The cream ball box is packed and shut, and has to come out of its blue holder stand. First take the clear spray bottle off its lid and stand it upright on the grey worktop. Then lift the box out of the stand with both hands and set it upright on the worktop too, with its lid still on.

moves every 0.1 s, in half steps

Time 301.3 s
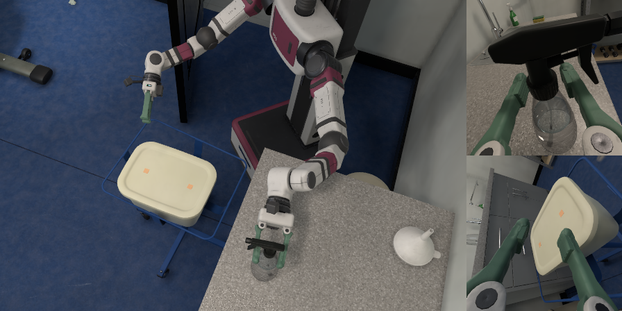C560 R441842479490536407496593537042e493827566 L539777331482519403402495518045e591786423

L498500501499502492514
L498500501499502496500
hold
hold
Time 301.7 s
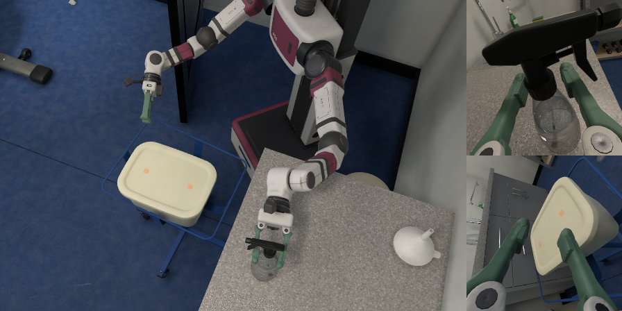C560 R441842479490536407496593537042e493827566 L538777331481519404402500519047e591786423

hold
hold
hold
L502506499
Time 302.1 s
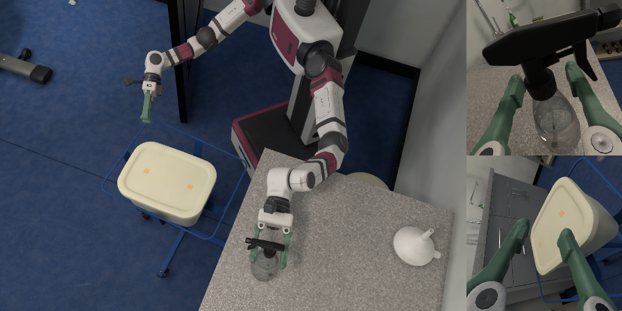C560 R441842479490536407496593537042e493827566 L538777331481519404402500519059e591786423

L502512499
L500514500
L501514502
L501512502
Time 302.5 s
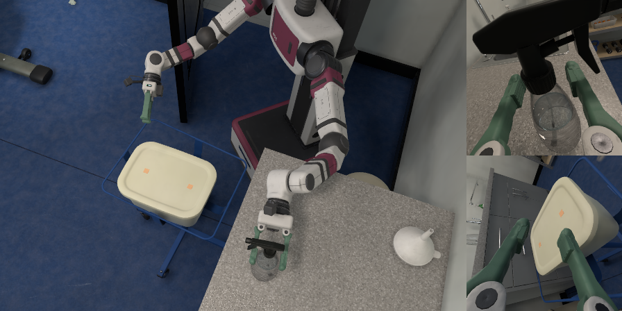C560 R441842479490536407496593537042e493827566 L539780331481519404402500519059e592788423

L500506500500500500540
L500502500500500500540
L500500500500500500540
L501500502500500500540
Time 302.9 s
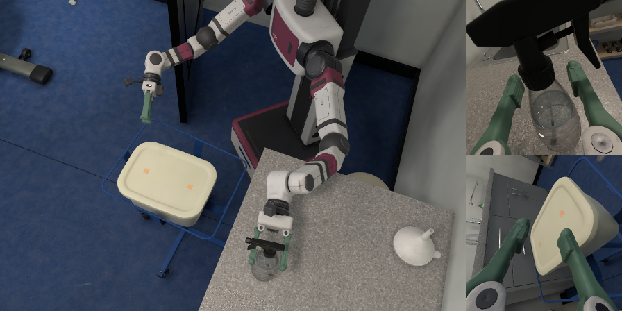C560 R441842479490536407496593537042e493827566 L539781331481519404402500519066e592788423

hold
hold
hold
hold
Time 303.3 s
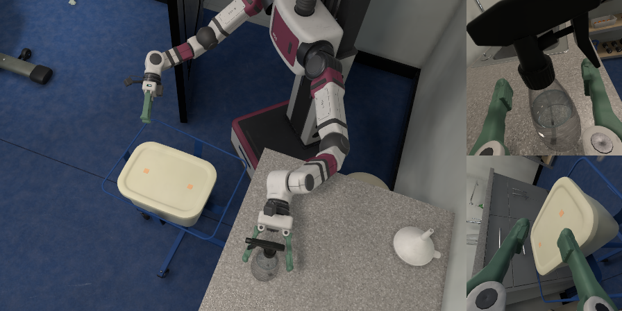C560 R441842479490536407496593537042e493827566 L539781331481519404402500519100e592788423

hold
hold
L503500507
L505500519
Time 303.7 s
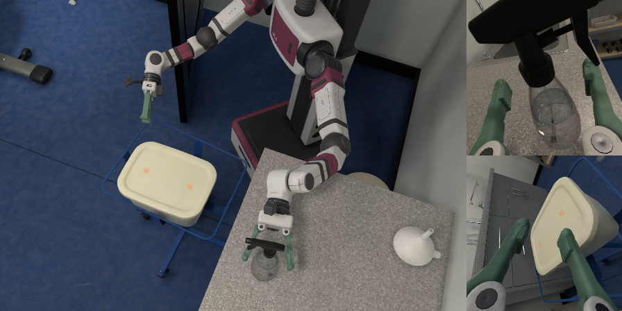C560 R441842479490536407496593537042e493827566 L539781332481519404402500519100e593788423

L508500531
L510500543
L512498553
L508498561503500501500
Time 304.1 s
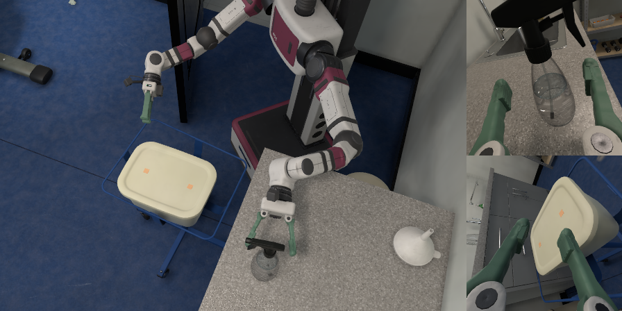C560 R441842479490536407496593537042e493827566 L541781343481518403402500519100e601786424

L491496567510502503500
L469496571517504506500
L441494565525508510500
L417494559530514510500
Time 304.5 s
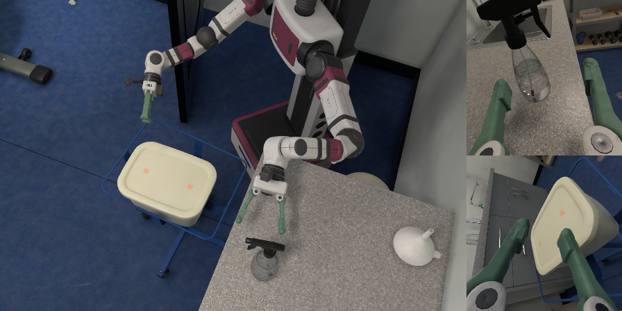C560 R441841479490536407496593537042e493827566 L532780357475530408403491523100e602784424

L407492559530518510500
L405490561527520509460
L405490561527520509460
L405492559527520509460
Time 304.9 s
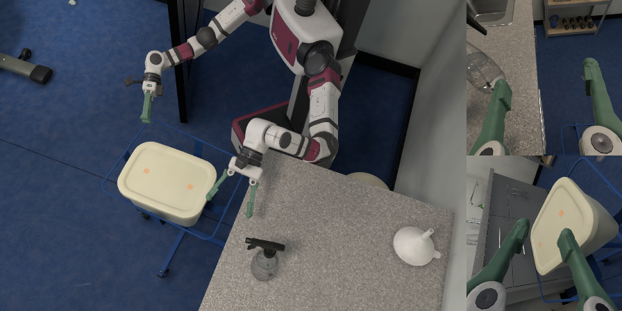C560 R441842479490536407496593537042e493828566 L511778370460547421408478533100e583787424

L403498556525520510500
L405504553524518508500
L405510555522518509460
L405514555521516509460
